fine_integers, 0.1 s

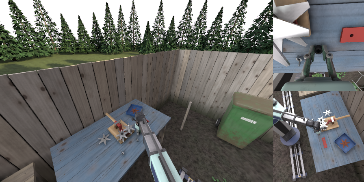R 643 315 18, 0 0 -100, 87 -49 0, 23. Base. Camera 43 192 840, 85 21 -48, 24 -97 0
64331,31510,1769,-27110,-15810,37,2267,0,0,0

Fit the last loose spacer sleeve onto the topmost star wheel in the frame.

64332,31511,7284,-27103,-15806,51,0,-7,8,0
